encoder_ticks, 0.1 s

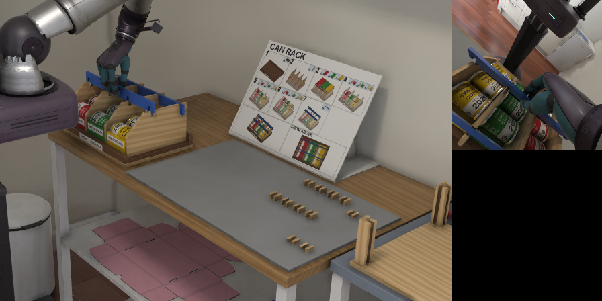R joints 4 65 55 85 -34 85 -135, 424 205 974, 8 -3 -100, -97 -21 -7, 2, tips 16 40 125, 21 59 125, 4 55 123, -10 40 66, -21 39 60. Torso joints 795. Base. Camera -618 -1530 1662, 59 71 -39, 78 -63 4
2099,2787,2670,3012,1660,3018,514,2,16,40,125,21,59,125,4,55,123,-10,40,66,-21,39,60,795,0,0,2048

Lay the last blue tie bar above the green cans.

2096,2797,2663,3012,1653,3008,513,0,17,58,118,21,51,123,5,47,118,-10,40,67,-21,39,60,795,0,0,2048
